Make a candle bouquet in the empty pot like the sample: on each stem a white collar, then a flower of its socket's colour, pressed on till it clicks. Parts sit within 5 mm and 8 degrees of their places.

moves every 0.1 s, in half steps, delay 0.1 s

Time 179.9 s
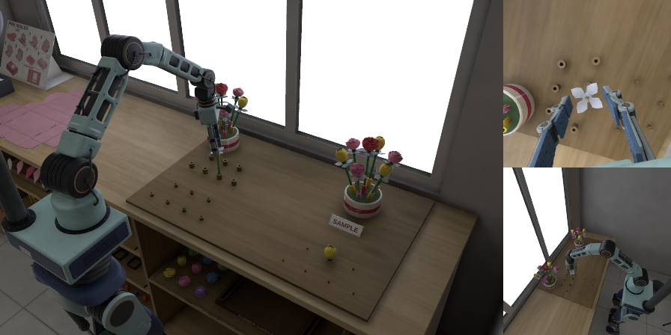C537 R462748614509600498496499400057e411630557

R506464489
R520464471501496496500
R537470448502494494500
R550482429501490492497
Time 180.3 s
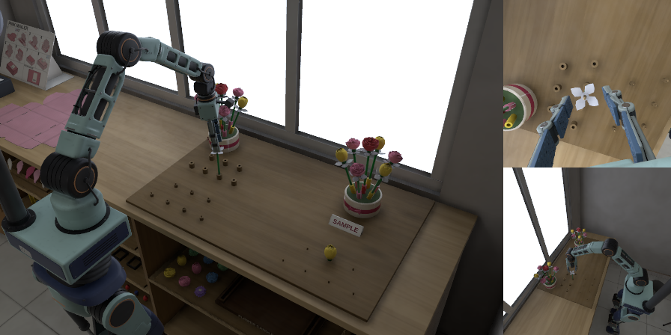C537 R465741609512599500498500400057e410624551

R560490416502488490497
R564498411502488488497
R564502411502488488500
R565506409503486486500
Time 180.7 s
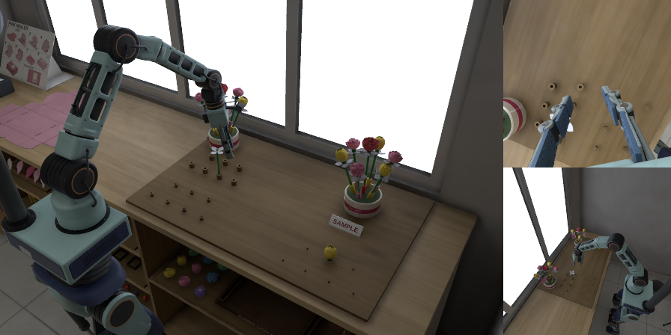C537 R478740591520598503507502400054e413618541

R563506413503486486500
R562508410502488488500
R561510412502488488500
R565512409502488488500
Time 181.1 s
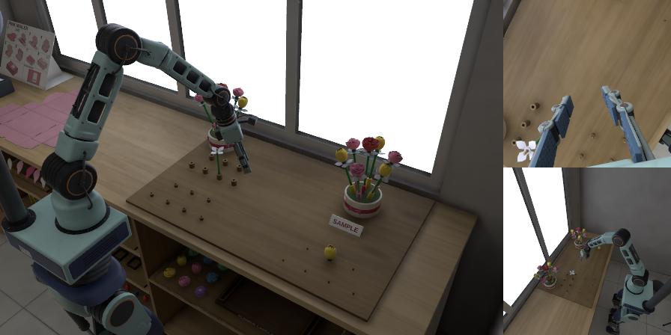C537 R492741572528596509518504402054e419615530

R564512411502488488500
R566514410503488486500
R564518411503488486500
R563518413504488489500
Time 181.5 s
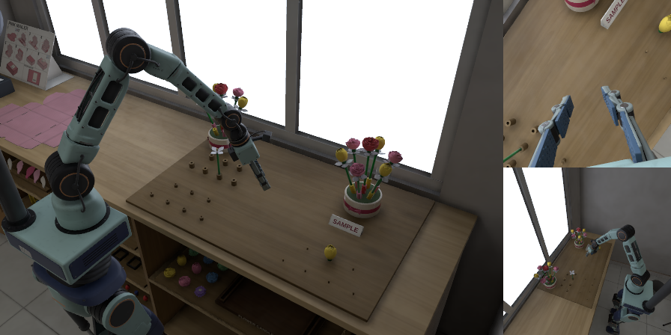C537 R507744552536592514528504404054e429615516

R566518412504488489500
R568518410503486486500
R565522413503486486500
R562524415504488489500
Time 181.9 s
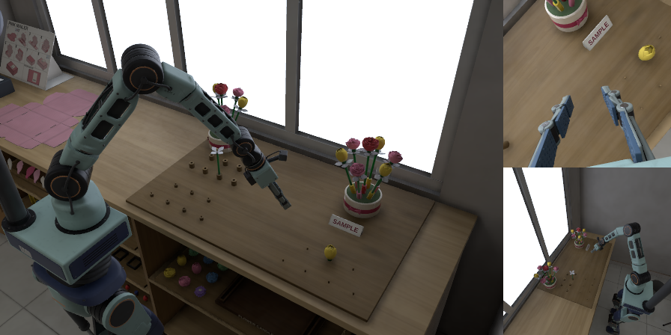C537 R521749533542588521538504408054e440621495

R564524415504488489500
R567526414503488486500
R569530415503488486500
R565534424503488486500
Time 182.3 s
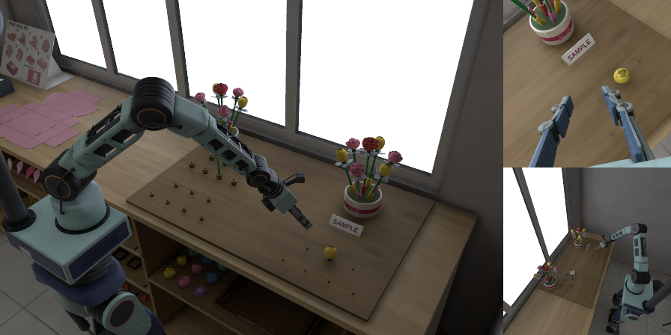C537 R536754516548583528547502412054e447635470

R558538438504490489500
R543538459503494493500
R529532481
R514520497501498498500
